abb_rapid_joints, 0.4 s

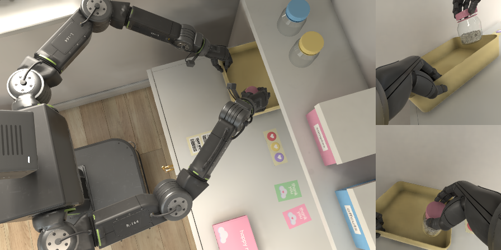R joints 74 1 -56 51 43 -56 62, 717 73 143, 9 53 -84, 99 -13 2, 39, tips 13 13 104, 18 63 105, 3 65 106, -11 60 102, -23 61 92. L joints 82 47 -103 75 -84 13 -165, 676 213 42, 21 -38 -90, -93 20 -30, 0, tips 15 -29 104, 19 -41 105, 3 -41 103, -10 -39 103, -23 -41 92. Torso joints 643. Camera 409 -207 1203, 7 21 -97, 96 -28 0
T_ROB_R: MoveAbsJ [73.7,0.7,-56.3,50.9,42.9,-56.3,62.1], vmax, fine, tool0;
T_ROB_R: g_MoveTo 39.2;
T_ROB_R: Set_thumb [12.8,12.6,104.4];
T_ROB_R: Set_index [18.3,63.4,105.3];
T_ROB_R: Set_middle [3.2,65.4,105.5];
T_ROB_R: Set_ring [-10.5,60.0,102.3];
T_ROB_R: Set_little [-23.5,60.5,91.6];
T_ROB_L: MoveAbsJ [82.4,47.3,-103.0,75.4,-84.5,13.4,-165.0], vmax, fine, tool0;
T_ROB_L: g_MoveTo 0.0;
T_ROB_L: Set_thumb [15.0,-29.5,104.4];
T_ROB_L: Set_index [19.5,-41.5,105.3];
T_ROB_L: Set_middle [3.3,-40.9,103.0];
T_ROB_L: Set_ring [-10.5,-39.0,102.6];
T_ROB_L: Set_little [-23.0,-40.7,92.2];
Set_torso [643.2];

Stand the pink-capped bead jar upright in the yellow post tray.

T_ROB_R: MoveAbsJ [75.9,-6.2,-66.5,33.3,50.9,-43.1,59.7], vmax, fine, tool0;
T_ROB_R: g_MoveTo 24.6;
T_ROB_R: Set_thumb [13.4,37.2,98.4];
T_ROB_R: Set_index [17.2,51.4,102.9];
T_ROB_R: Set_middle [3.8,56.4,103.4];
T_ROB_R: Set_ring [-10.6,57.5,101.2];
T_ROB_R: Set_little [-23.4,60.4,91.6];
T_ROB_L: MoveAbsJ [81.9,47.1,-102.5,74.8,-83.7,13.3,-166.2], vmax, fine, tool0;
T_ROB_L: g_MoveTo 0.5;
T_ROB_L: Set_thumb [8.9,-50.4,95.5];
T_ROB_L: Set_index [17.0,-32.3,101.3];
T_ROB_L: Set_middle [3.3,-41.0,103.1];
T_ROB_L: Set_ring [-10.4,-39.9,102.4];
T_ROB_L: Set_little [-22.7,-41.0,92.1];
